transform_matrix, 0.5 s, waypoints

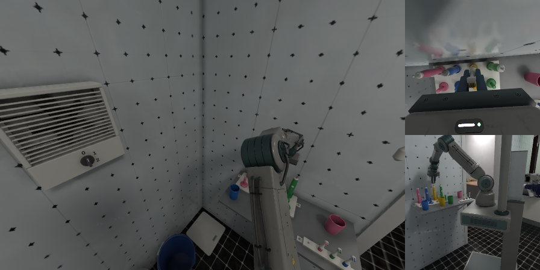R 663 -196 211, 29 -17 -94, -49 -87 0, 14. Base. Camera 13 164 735, 86 13 -48, 15 -99 0
matrix: 0.818 -0.495 0.293 0.663 -0.466 -0.869 -0.166 -0.196 0.337 -0.001 -0.942 0.211; gripper: 0.014
base: 0.000 0.000 0.000

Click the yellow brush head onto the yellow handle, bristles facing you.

matrix: 0.818 -0.494 0.293 0.666 -0.465 -0.869 -0.166 -0.197 0.337 0.000 -0.942 0.194; gripper: 0.007
